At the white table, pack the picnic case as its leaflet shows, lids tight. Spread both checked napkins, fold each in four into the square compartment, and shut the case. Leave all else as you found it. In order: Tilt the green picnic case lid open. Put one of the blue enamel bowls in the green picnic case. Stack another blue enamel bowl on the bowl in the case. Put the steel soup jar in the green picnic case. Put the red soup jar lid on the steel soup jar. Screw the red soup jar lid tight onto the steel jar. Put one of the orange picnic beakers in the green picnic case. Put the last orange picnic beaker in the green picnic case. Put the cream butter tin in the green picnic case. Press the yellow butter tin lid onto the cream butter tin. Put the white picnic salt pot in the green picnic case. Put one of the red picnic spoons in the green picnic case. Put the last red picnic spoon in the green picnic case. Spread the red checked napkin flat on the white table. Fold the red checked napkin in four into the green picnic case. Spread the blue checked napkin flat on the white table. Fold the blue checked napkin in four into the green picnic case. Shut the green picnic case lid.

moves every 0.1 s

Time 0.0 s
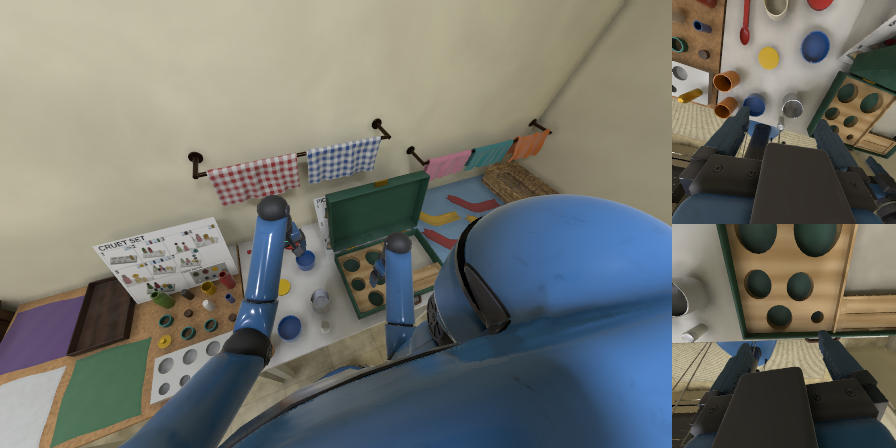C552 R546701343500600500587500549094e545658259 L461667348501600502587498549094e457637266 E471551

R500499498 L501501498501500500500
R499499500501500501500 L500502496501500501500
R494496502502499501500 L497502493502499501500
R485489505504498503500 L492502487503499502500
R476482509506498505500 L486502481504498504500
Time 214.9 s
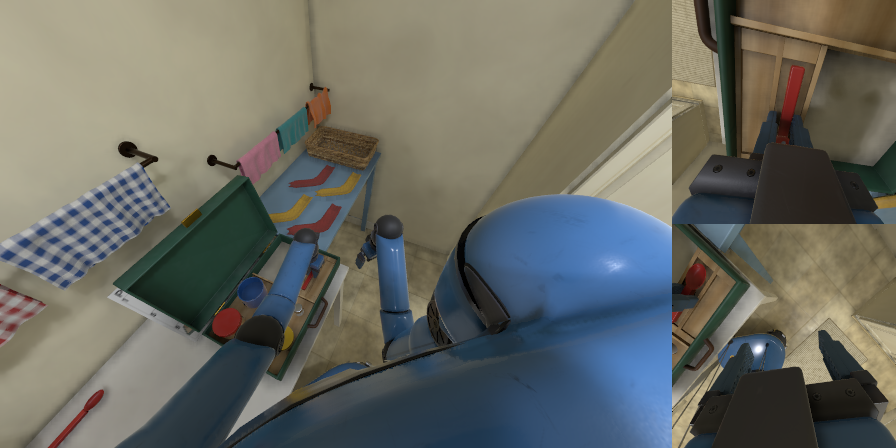C550 R530682358492599515587500549094e539658277 L475708357501600499409501542022e458632281 E471551

hold
L497497502
L497494502
L497488502
L498484500
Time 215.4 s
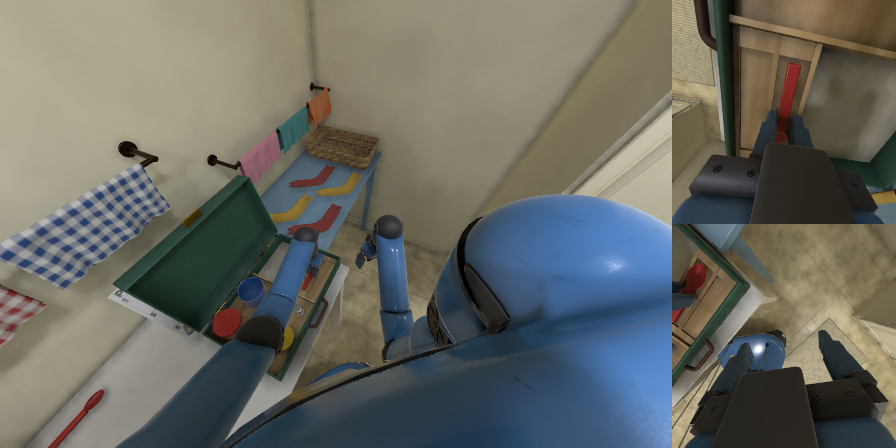C550 R530682358492599515587500549094e539658277 L475706358501600500409501542023e458633280 E471551

L500486499
L501487499
L501490500
L500494500
L500497500
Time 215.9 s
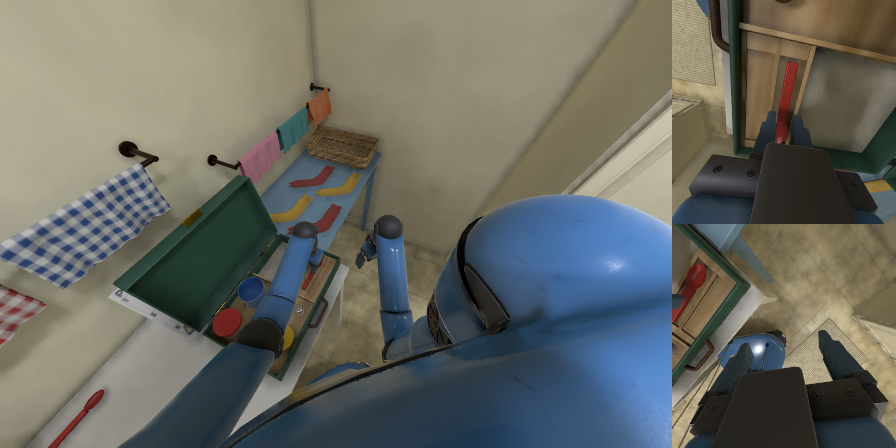C550 R530682358492599515587500549094e539658277 L475700357500600500409500542023e458634280 E471551

hold
hold
L498497498501502500500
L495493494502504500503
L489489488502508500500
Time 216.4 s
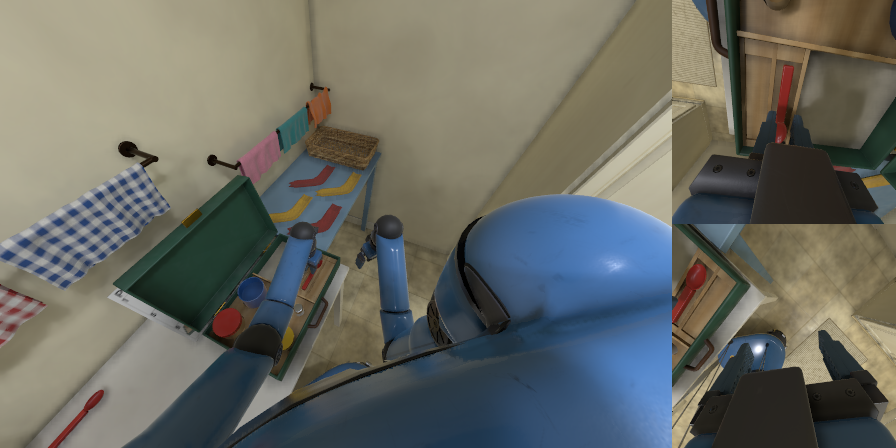C550 R530682358492599515587500549094e539658277 L473697356500600502411499546023e457636277 E471551

L484485483503512500505
L479487477504514501500
L474491474505516503500
L471493472505517504500
L470494470504516504500
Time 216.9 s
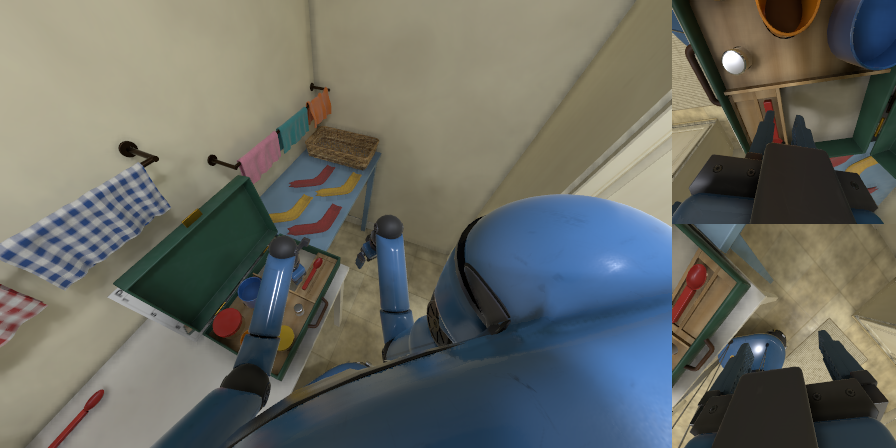C550 R530682358492599515587500549094e539658277 L460691342498599511428491569028e451648260 E471551

L469496470504516504500
L467496470504517505503
L467497469504517505500
L468497469504516505504
L467497469505516505500
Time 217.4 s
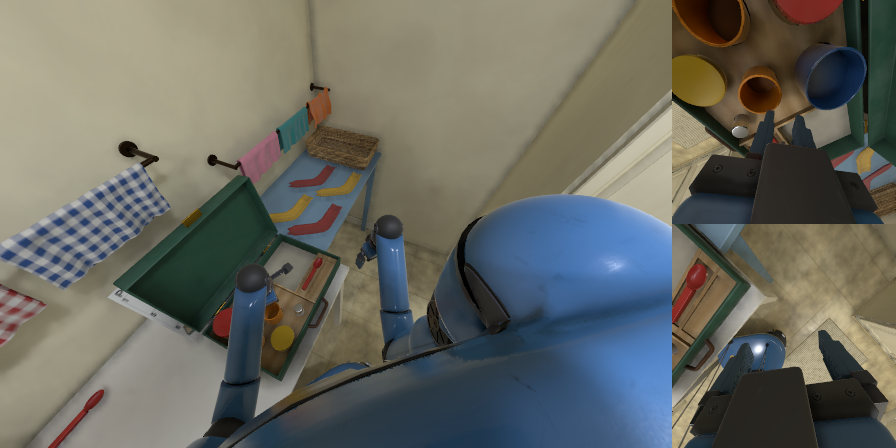C550 R530682358492599515587500549094e539658277 L442689325495598521455479587031e446656239 E471551

L468498470505516504505
L469499471504516504500
L470499471504516505500
L471499471502516506500
L472500472499516507500
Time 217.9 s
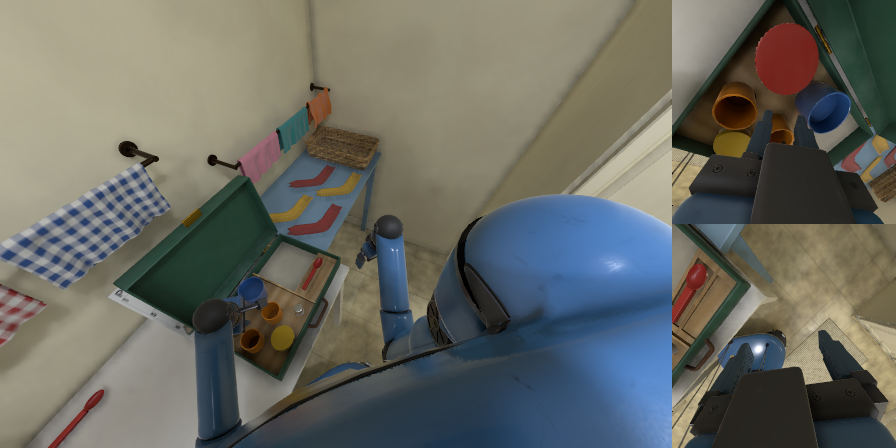C550 R530682358492599515587500549094e539658277 L425688309494595529486470594033e446658219 E471551

L473501472497516507500
L474502472496515508500
L474502472496515509500
L474502472496516508500
L475503471495515508500
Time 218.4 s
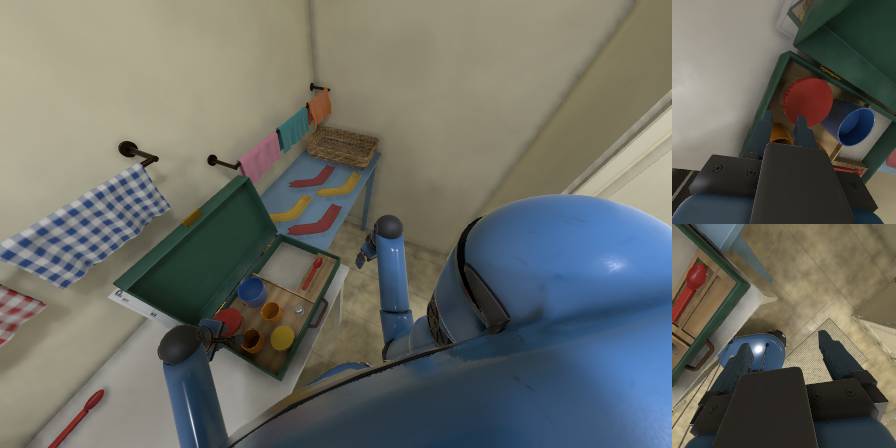C550 R530682358492599515587500549094e539658277 L412689294489596526516476596033e450657210 E471551

L475503472495515508500
L475504473496515508500
L475504474496515509500
L475503475495516509500
L475504476495516508503
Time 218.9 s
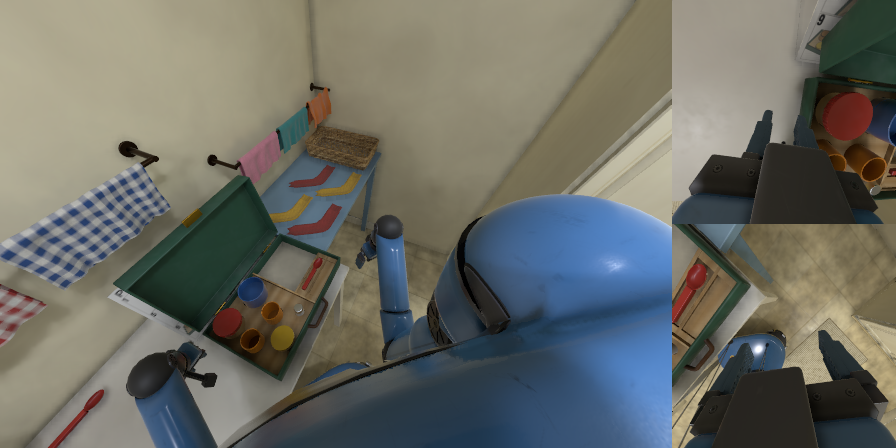C550 R530682358492599515587500549094e539658277 L398691279481596523547488588033e456656206 E471551

L474504478496515508500
L474504479496515508500
L474504480495515507500
L473504481495516506500
L473505483495516503500
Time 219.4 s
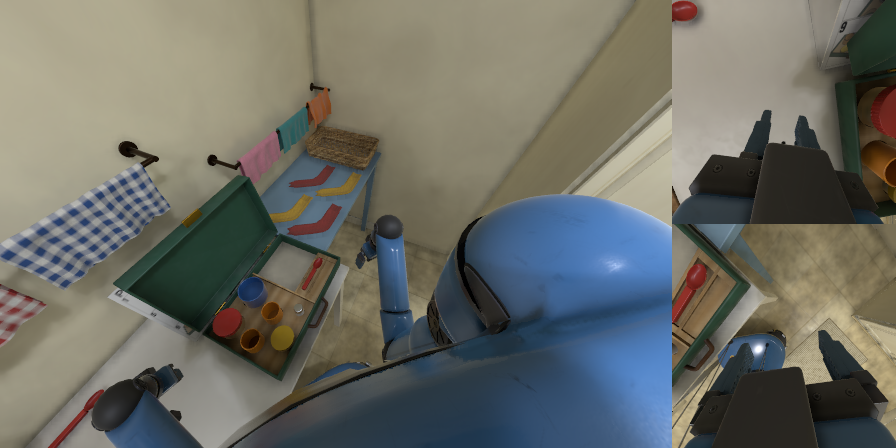C550 R530682358492599515587500549094e539658277 L383693268476595522571502570036e460656209 E471551

L473505484494516501500
L471505486493516500500
L470506487493517499500
L470506488493517499500
L469506489493516500500
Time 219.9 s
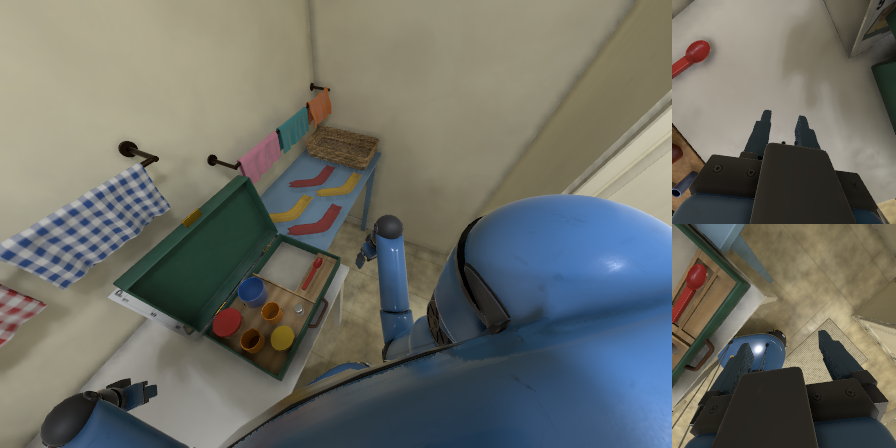C550 R530682358492599515587500549094e539658277 L365697259484597516591509540036e448658218 E471551

L468507490494516500500
L467507491494516499500
L466507491493516499500
L465507491493517500500
L465507491494517500500
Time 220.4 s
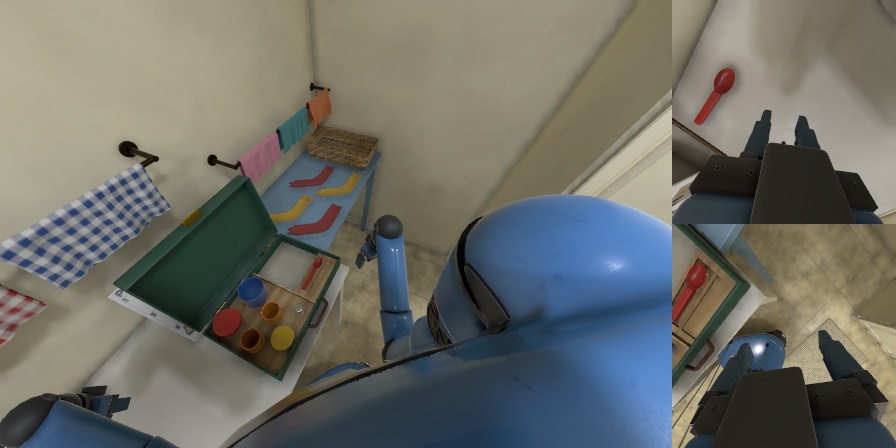C550 R530682358492599515587500549094e539658277 L346702254489599509599510507036e430656224 E471551

L464508491494516499500
L463508491493516499500
L462507491494516499500
L460506491496515498500
L459506492498514497500
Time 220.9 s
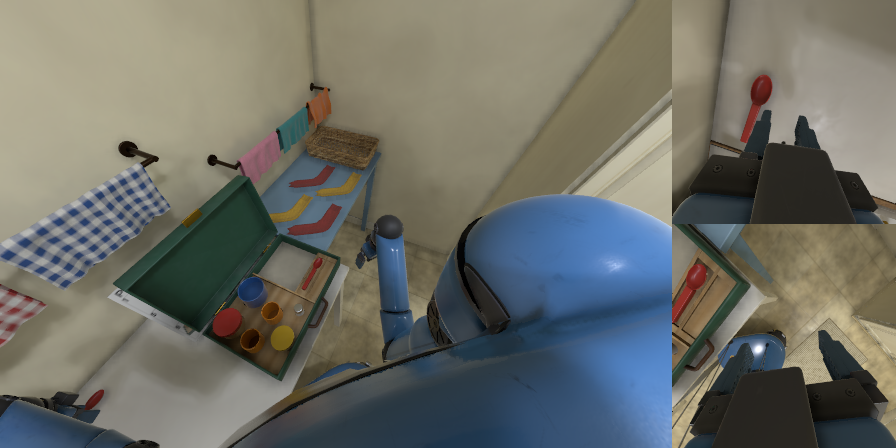C550 R530682358492599515587500549094e539658277 L325706249495600502597505476036e408649229 E471551

L461506493498513497500
L466507494498512497500
L478508496499510498500
L490509498499507499500
L497509500
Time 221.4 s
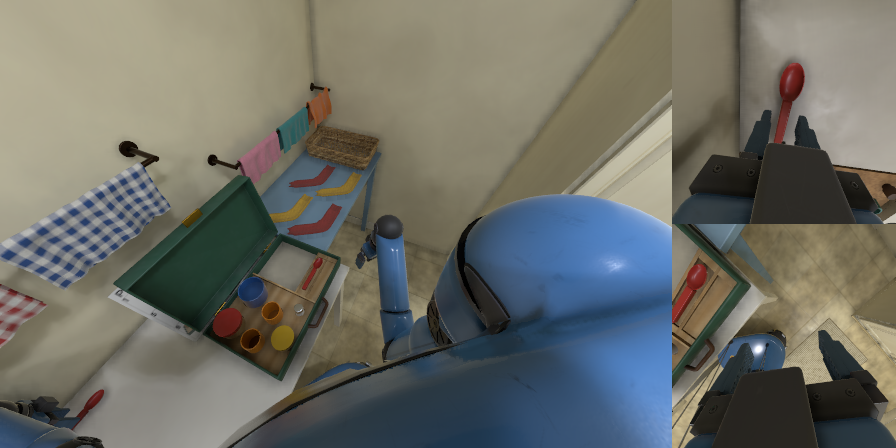C550 R530682358492599515587500549094e540658277 L312711247500600499591500459036e389637231 E471551

L500507501500501500500
L501504500
L500501500
hold
hold
L501503500
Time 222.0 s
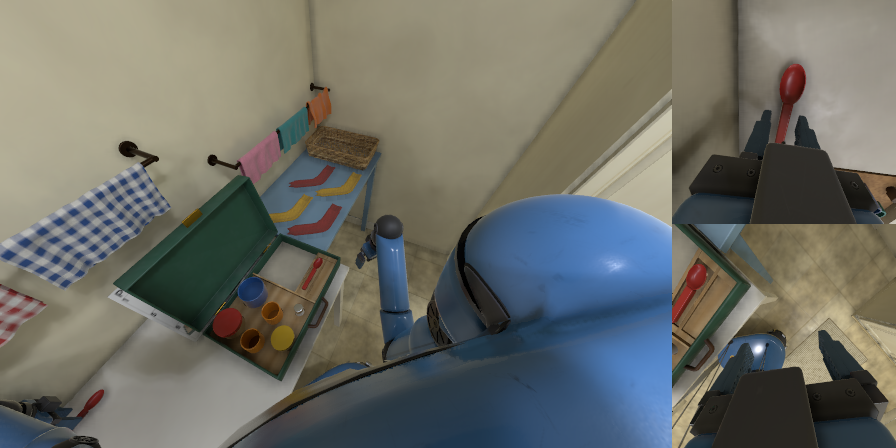C550 R530682358492599515587500549094e539658277 L312713247500600500591500458036e388636231 E471551

L501507500
L501510500
L501510500
L501508500501501501500
L500504500
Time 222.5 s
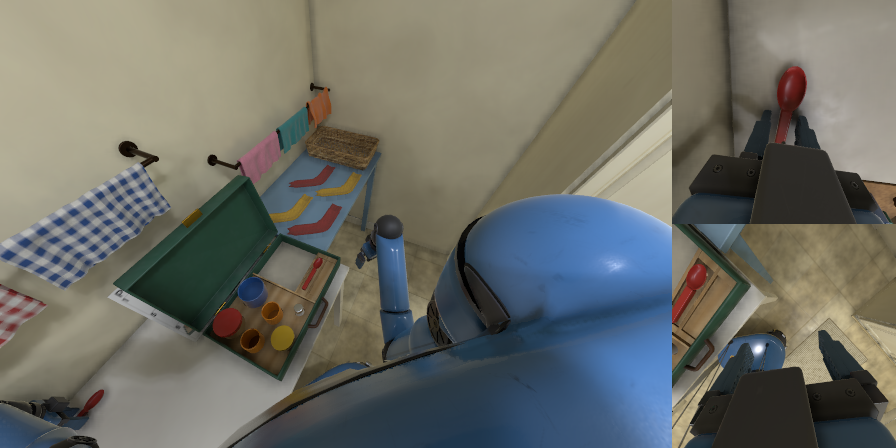C550 R530682358492599515587500549094e539658277 L312717247500600500591500458036e388636231 E471551

L501502500500500500500
hold
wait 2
L500499500500500500494
hold
L500500500
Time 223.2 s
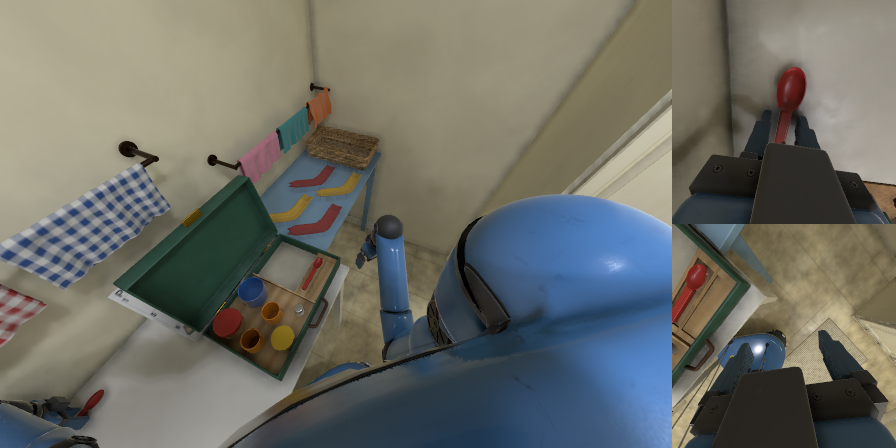C550 R530682358492599515587500549094e539658277 L313718247500600500591500458035e388636231 E471551

hold
L500500500500500500494
hold
L500499500500500500494
hold
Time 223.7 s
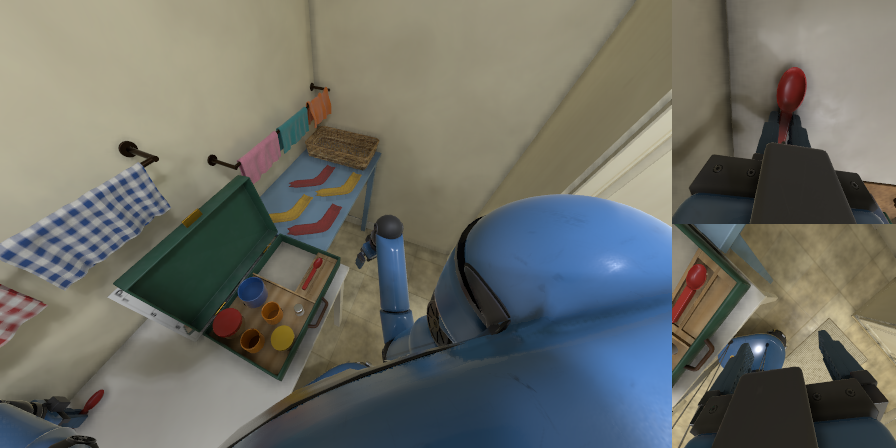C550 R530682358492599515587500549094e539658277 L312718247500600500591500458018e387636231 E471551

L500500500500500500494
hold
hold
L500500500500500500495
L500500500500500500495
L500500500500500500504
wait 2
L501496500
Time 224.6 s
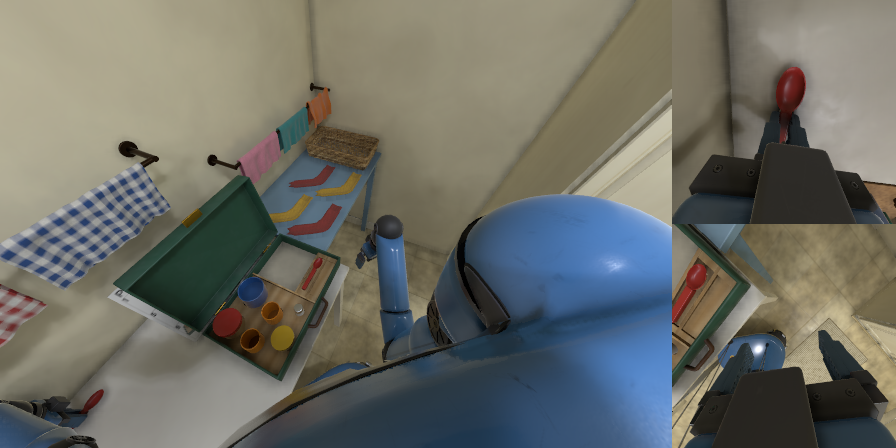C550 R530682358492599515587500549094e539658277 L312718247500600500591500458015e387635231 E471551

L502491500
L506484501500499500500
L511479502500499501500
L521477504501500503500
L531478506501500504500
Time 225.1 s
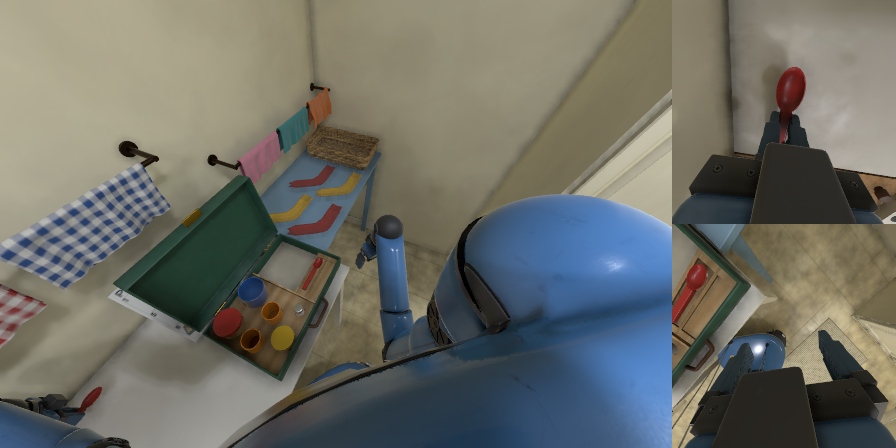C550 R530682358492599515587500549094e540658277 L320708248496600501591504458015e397643230 E471551

L538482507501500504500
L541485508502500504500
L542488508502500504500
L541489509502500503500
L541490511502500503500
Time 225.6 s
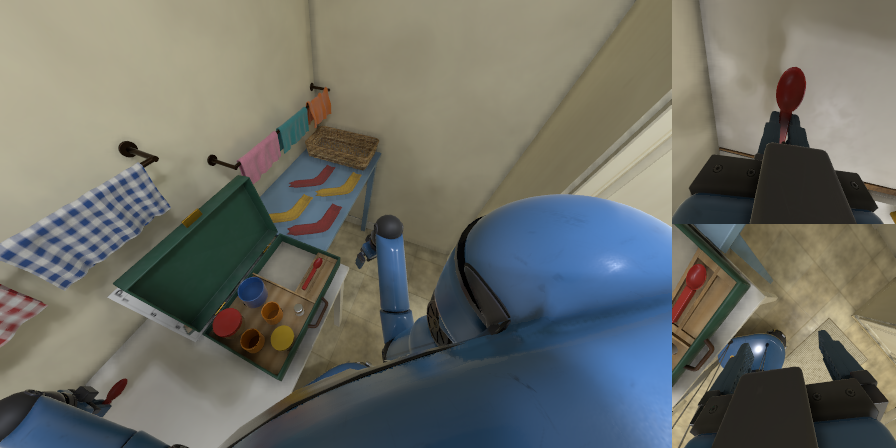C550 R530682358492599515587500549094e539658277 L342700253488599504590513459015e422654227 E471551

L542489512503500503500
L542489513504500503500
L541489514504500502500
L541489515505501502500
L540490515505501502500
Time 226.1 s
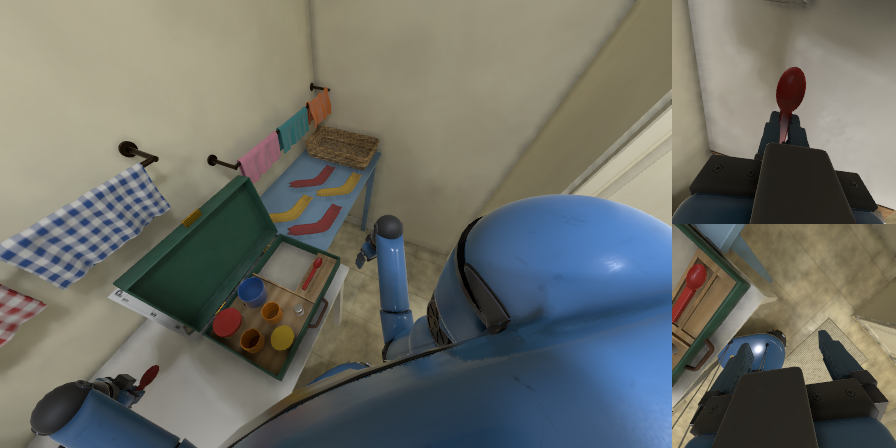C550 R530682358492599515587500549094e539658277 L365693261482598512589521460015e442658221 E471551

L540490516505500502500
L540490517505500502500
L540491518505500502500
L539493520505500503500
L539494521505501503500
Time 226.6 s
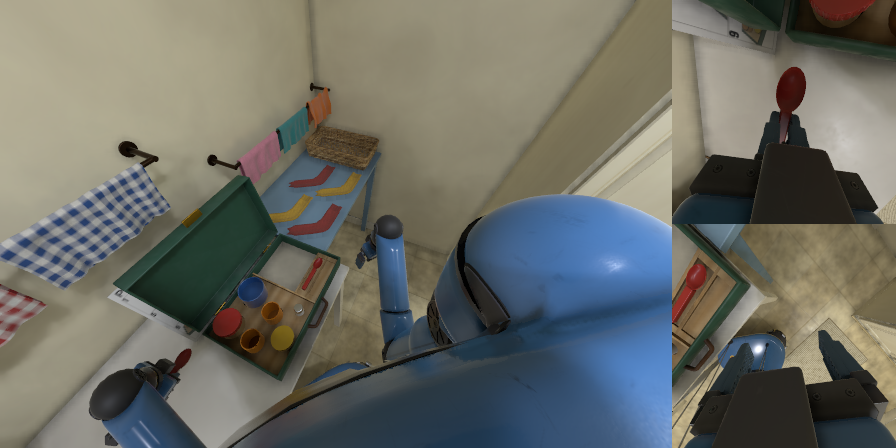C550 R530682358492599515587500549094e539658277 L387688271477595520588529462015e457657210 E471551

L538494523505501502500
L538496524503501499500
L538497525501501497500
L537498526501501495500
L537498528501501495500
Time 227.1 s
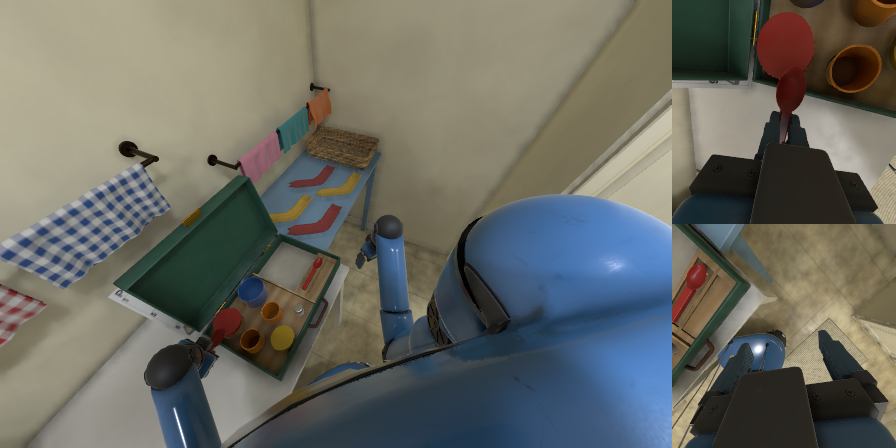C550 R530682358492599515587500549094e539658277 L408686285480595524588528462015e455656203 E471551

L537498529500500495500
L536498529500500495500
L535499530500501494500
L535499531500501494500
L535498531500501495500
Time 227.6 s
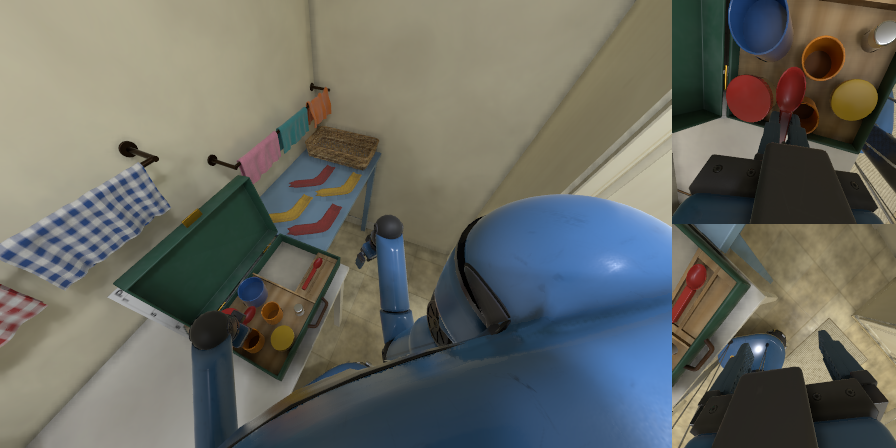C550 R530682358492599515587500549094e539658277 L426685299488596524590521461015e447657212 E471551

L535499531500501495500
L534499531500501495500
L534499531500501495500
L534500531499500496500
L535500531498500497500
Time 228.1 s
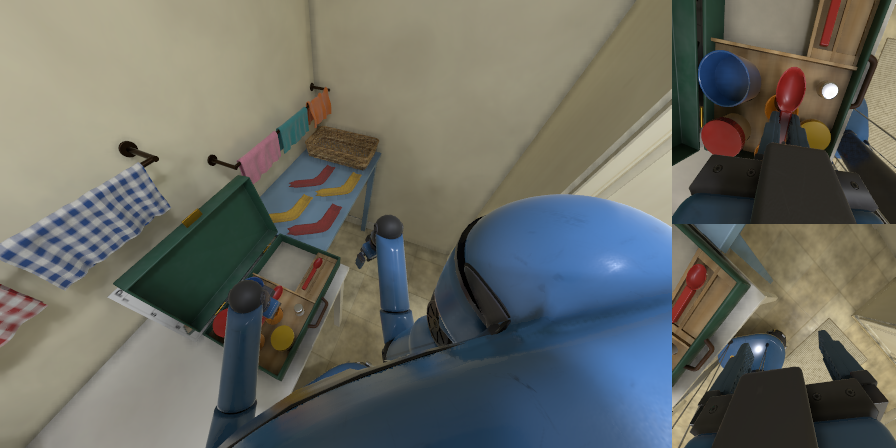C550 R530682358492599515587500549094e539658277 L447685318496597523591513460015e446657228 E471551

L534501530496501497500
L533503528495500498500
L533505528495500499500
L533506529495500499500
L532508529495500498500
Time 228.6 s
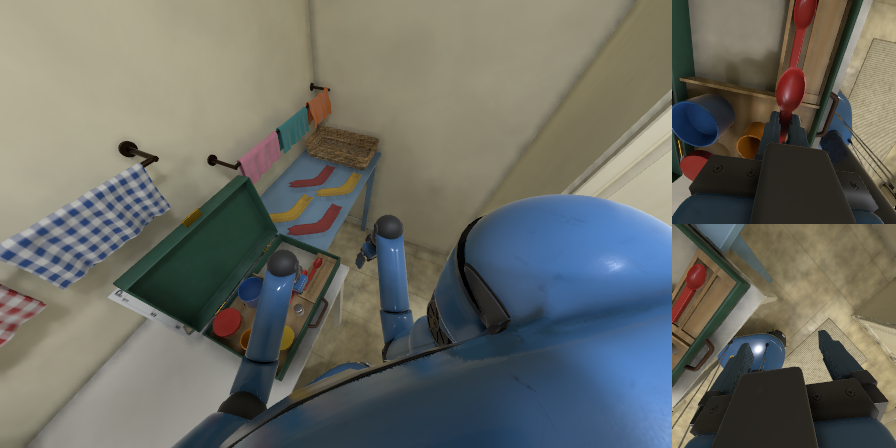C550 R530682358492599515587500549094e539658277 L466688334499599513591506459015e451653249 E471551

L532510528495500498500
L531511528495500499500
L529512529495500499500
L526515527495500499500
L521517524496500500500
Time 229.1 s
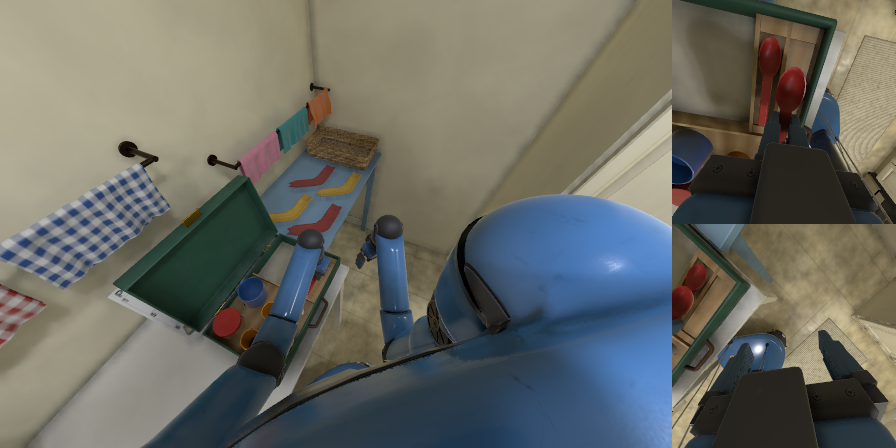C550 R530682358492599515587500549094e539658277 L480695348500600503591501459015e459641269 E471551

L513518516498500500500
L506518508499501500500
L502514502
L500509500500500500500
hold
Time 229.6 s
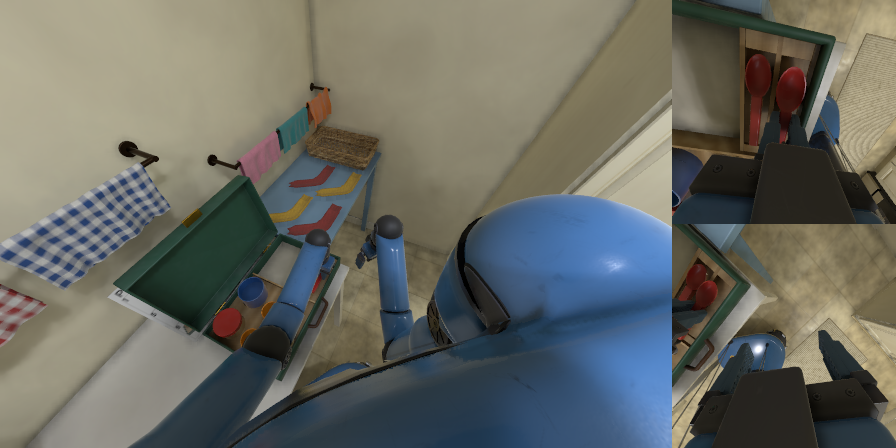C550 R530682358492599515587500549094e539658277 L485703353500600500591500458015e462636276 E471551

hold
hold
hold
L500501500
L500503500
L501504501
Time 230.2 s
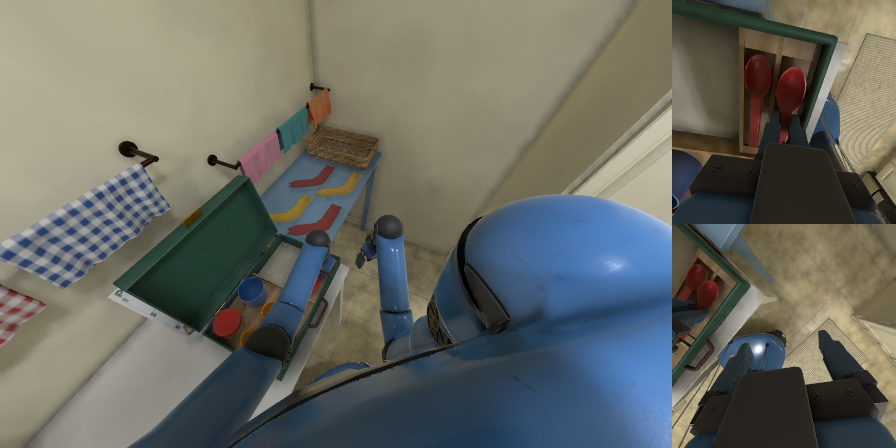C550 R530682358492599515587500549094e539658277 L484704353500600500591500458015e462635277 E471551

L501504502
L501504501
L500504500
L500504500
L500504499
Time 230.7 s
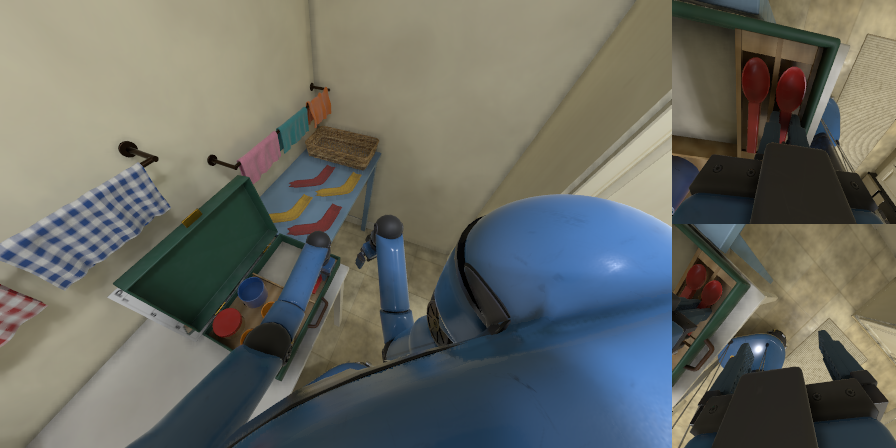C550 R530682358492599515587500549094e539658277 L485707353500600500591500458015e463634278 E471551

L500504499
L500505500
L500504500
hold
L500500500
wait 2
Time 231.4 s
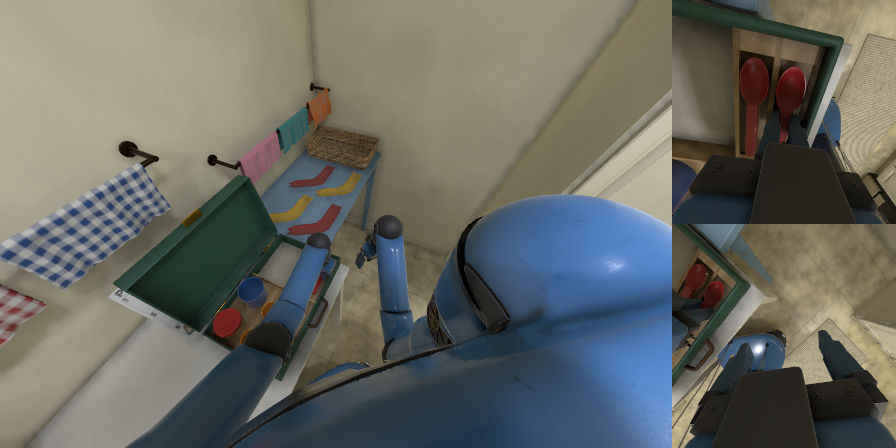C550 R530682358492599515587500549094e539658277 L485708353500600500591500458015e463634278 E471551

hold
hold
hold
L500500500500500500510
L500500500500500499507
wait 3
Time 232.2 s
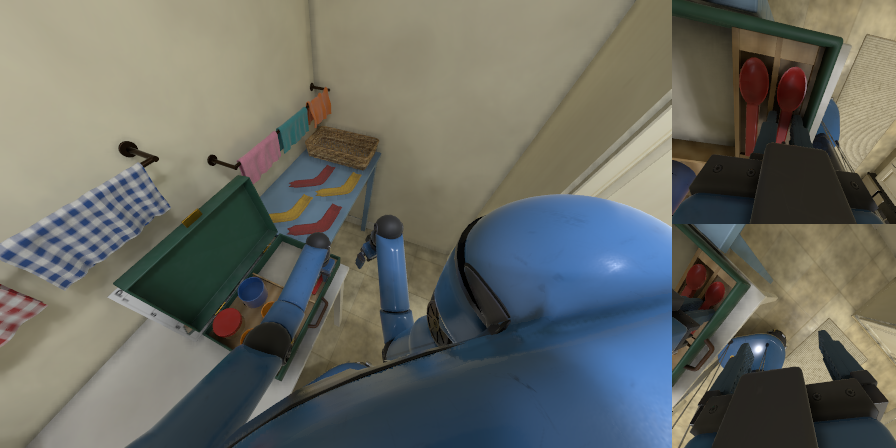C550 R530682358492599515587500549094e539658277 L485708353500600500591499458022e463634278 E471551

hold
L500499500
L500496500
L500492500501500500500
L500488500
L500483499
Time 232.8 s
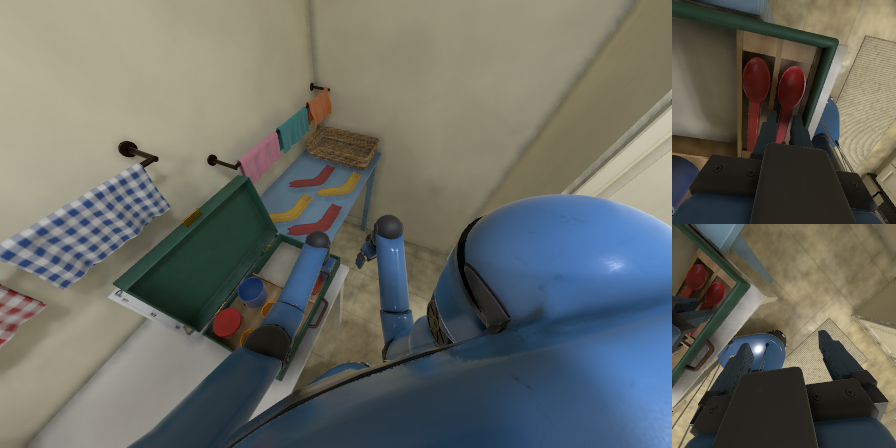C550 R530682358492599515587500549094e539658277 L485706353500600501591500458022e462635276 E471551

L500479500
L500477500
L500476500
L500477500
L500480500
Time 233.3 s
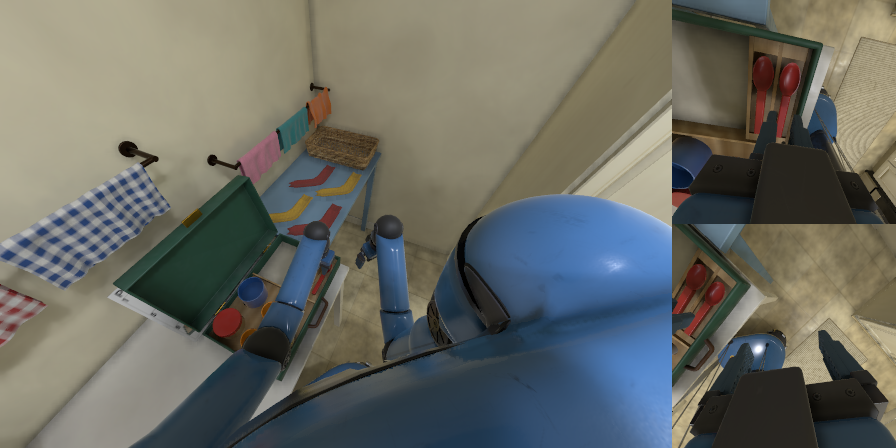C550 R530682358492599515587500549094e539658277 L485692353501600501591500458022e462636276 E471551

L500486500
L500494500
hold
hold
R500498500 L500498500
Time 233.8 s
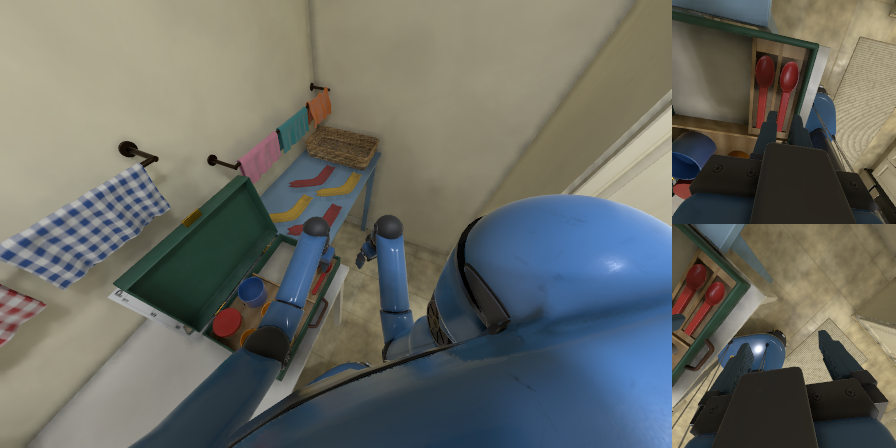C550 R530682358492599515587500549094e539658277 L485689353500600501591500458022e462636276 E471551

R500493500e500493500 L500493500e500492501
R500485500e500484499 L500485500e500484501
R500478499e500479500 L500478500e500479501
R500474499e500479502 L500474499e500479501
R500475500e500480502 L500475499e500479501
